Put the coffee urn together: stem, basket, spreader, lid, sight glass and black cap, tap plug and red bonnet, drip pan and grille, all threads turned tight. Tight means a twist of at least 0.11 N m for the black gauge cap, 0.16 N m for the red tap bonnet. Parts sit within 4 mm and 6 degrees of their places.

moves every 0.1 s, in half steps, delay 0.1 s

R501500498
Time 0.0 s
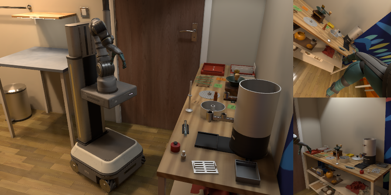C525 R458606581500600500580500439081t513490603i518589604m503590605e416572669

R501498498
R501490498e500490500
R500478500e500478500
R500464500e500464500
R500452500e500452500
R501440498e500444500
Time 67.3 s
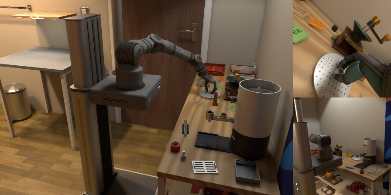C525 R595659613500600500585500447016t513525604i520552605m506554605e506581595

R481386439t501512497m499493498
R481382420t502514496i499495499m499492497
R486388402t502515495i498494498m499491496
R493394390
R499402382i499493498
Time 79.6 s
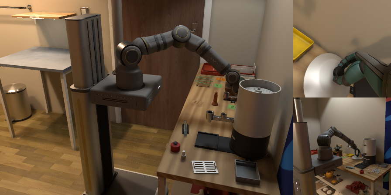C525 R623651519500600500584500446026t513519604i520557605m505558605e538563555

R479364506t501519495i499490498m500490497e456416522
R483356505t501520494m500489496e454422521
R486354502e454430514
R491352498i498490497e458438507
R494352493
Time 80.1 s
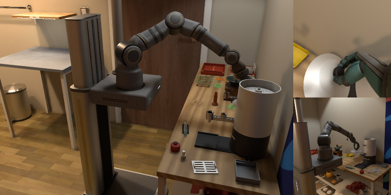C525 R620624521500600500584500446026t513519604i521556605m505558605e528545559

R495352489
R496352485
R496354476
R493358467
R486368448
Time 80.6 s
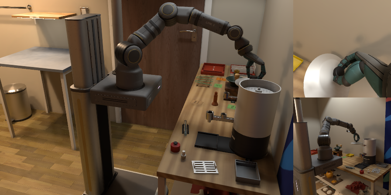C525 R619596518500600500584500446026t512519604i520556605m505558605e522536556

R478380427
R470404404
R463428386e492478448
R459456370
R457476364
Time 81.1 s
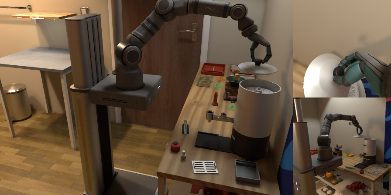C525 R615577505500600500584500446026t512519604i520556605m505558605e520531549

R457494363
R460508368
R467516385
R475520407
R486522440
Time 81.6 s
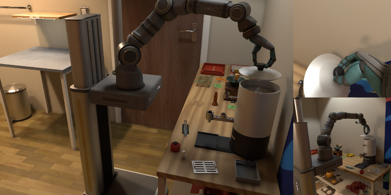C525 R608576481500600500584500446026t512519604i520556605m505558605e521530538

R491520467
R497518488
R499512496
R499508498
hold
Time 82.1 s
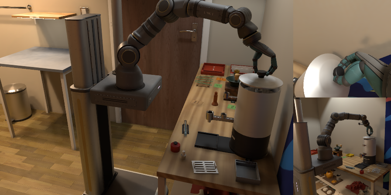C525 R606580473500600500584500446026t512519604i520556605m505558605e521531534

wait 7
R498498501
hold
Rt503520494
hold
hold
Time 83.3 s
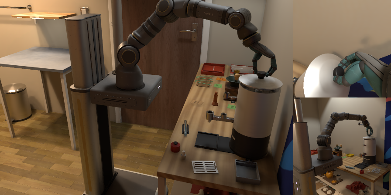C525 R606580473500600500584500446026t513519604i520556605m505558605e521531534

R501506498
R501512498
R501518498
R502518499
R500516500
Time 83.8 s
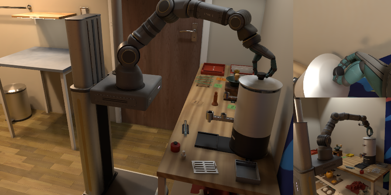C525 R606582473500600500584500446026t514519604i520557605m505557605e522531534

R500514500
Rt501520495m499490497
hold
hold
hold
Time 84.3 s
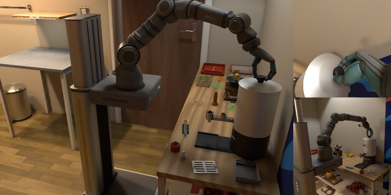C525 R606585473500600500584500446026t513519604i520557605m505557605e522531534

R499500498t500516496i499492498m500493497
Rt500505499i500497499m500497499
Rt500499500i500501500m500501500
Rt500499500i500501500m500501500
Rt500499500i500502500m500502500
Rt500498500i500503500m500502500
Rt500495500i500506500m500506500
Ri500506500m500506500
Rt500498500m501505500
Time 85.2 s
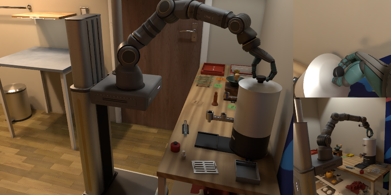C525 R606585473500600500584500446036t513513605i520562605m504563606e522531534

hold
R499498498i500501500
R499488498
R499476498
R500458500
R500446500
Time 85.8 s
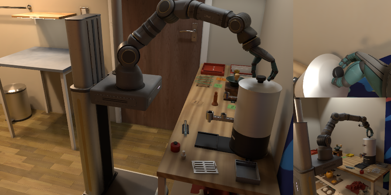C525 R606584473500600500584500446041t513512605i520565605m505566606e522531534

R498446501
R498454499
hold
R499484498
hold
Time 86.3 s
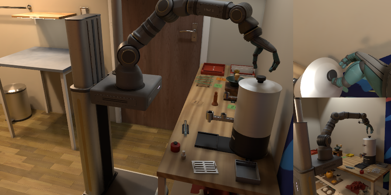C525 R606575473500600500584500446041t513512605i520565605m505566606e521530533

hold
hold
hold
B500503500
B501512500
B502525500
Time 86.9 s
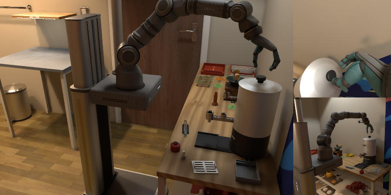C525 R606574474500600500584500446041t513512605i520565605m505566606e522530535

B503539500
B503551500
B504559500
B505564499
B505567499
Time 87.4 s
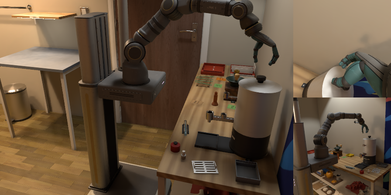C525 R615574496500600500584500446041t513512605i520565605m505566606e531530559

B504566500
B504562500
B504554500
B503544500
B502532500
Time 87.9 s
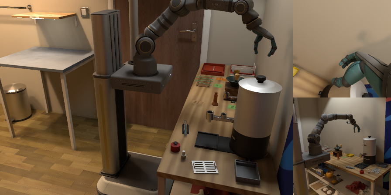C525 R626574523500600500584500446041t513512605i520565605m505566606e541530582

B501519500
hold
hold
hold
hold
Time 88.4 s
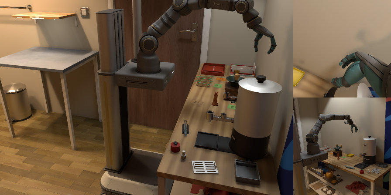C525 R629574530500600500584500446041t513512605i520565605m505566606e544530591

hold
hold
hold
R486510495500498500500t500505500i500495500m500495500
R472524489500496500500
R447544479500492500500t500503500i500499500m500498500
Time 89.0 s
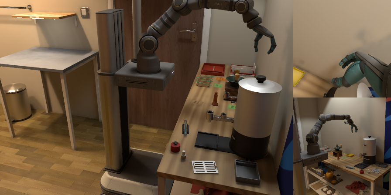C525 R628575530500600500584500446036t513514605i520563605m505564606e543529591

R426562470500490500500t500510498i500496499m500495498
R408576465500488500500t500502500i500498500m500498500
R396586462500486500500t500508499i499495500m500495499
R390590461500486500500t499497501i500501501m500501501
R390592461500486500500i500502500
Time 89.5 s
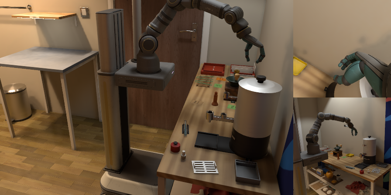C525 R615586525500600500588500452025t513521604i520559605m505559605e536524589

R390590461500486500500m500502500
R390590461501484502500t500498500
R390590459501484502500
R390592459501484502500
R390592459500484500500e491510451
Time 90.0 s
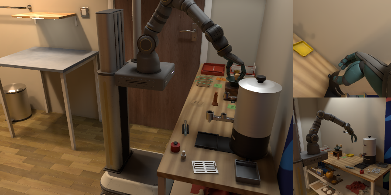C525 R594603518500600500592500461030t512518605i520561605m505560605e528521581

R390592459500484500500
R392592459498484501500
R392592459498484501500
R392592459498484501500
R392594461500486500500
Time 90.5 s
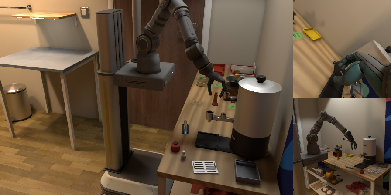C525 R574621510500600500595500470030t512518605i520561605m505560605e527524571

R394594460500484500500
R395596462500484500500
R399600463500484500500
R406602467500484500500
R424594473500486500500
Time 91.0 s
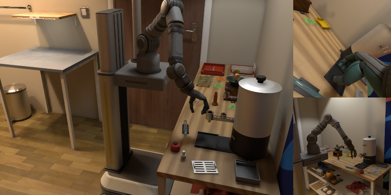C525 R552641502500600500598500481030t512518605i520561605m505560605e527536553

R443580480498486501500
R466560489
R482544495
R493528498500498500500
R499518498
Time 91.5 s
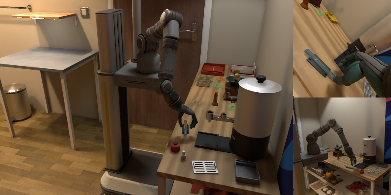C525 R543654499500600500599500488030t512518605i520561605m505560605e526544545

hold
hold
R500502500
hold
hold
hold
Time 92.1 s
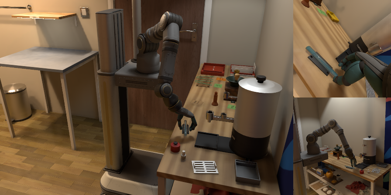C525 R542656499500600500599500488030t512518605i520561605m505560605e525546544

hold
R501514502e507512496
R501528502t500502500i500498500m500498500
R501536502t500505499m500499500
R500534500t500502500m500499500
R500524500t500505500i500498500m500498500
R500514500t500499500i500499500m500499500
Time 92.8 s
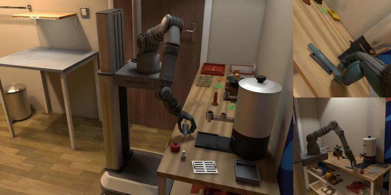C525 R542660499500600500599500488025t513521604i520559605m505559605e526549542

hold
Rt500502500i500498500m500498500
Rt500504500i500495500m500496500
Rm500496500
Rt500504500i500495500m500496500
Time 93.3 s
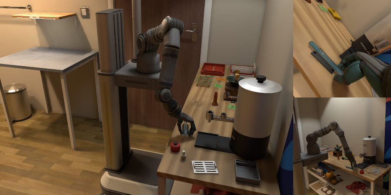C525 R542662499500600500599500488020t513523604i520556605m505556605e526551541

Rt500504500i500495500m500496500
Ri500495500m500496500
Rt500504500i500495500m500495500
Rt500499500i500500499m500495500
Rt500504499i500498499m500499499
